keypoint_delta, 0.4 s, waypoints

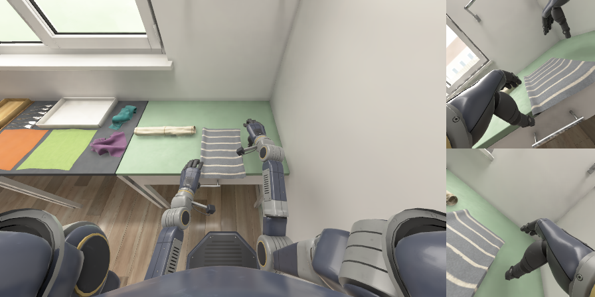R 122 566 487, -9 87 49, -15 -50 85, 96, tips 15 -12 123, 21 103 125, 4 106 126, -12 107 122, -28 104 102. L -107 617 298, 6 83 55, -10 56 -82, 85, tips 16 3 124, 21 -97 125, 4 -97 125, -13 -100 121, -28 -100 105. Base. Head 0 54. Camera 1496, 0 81 58, 100 0 0

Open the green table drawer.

R500500500t500500500i500503499m500500500r500500500l500500500 L497528448498485536484489502t499491500i500507500m500507500r500512500l500509504 B500500500
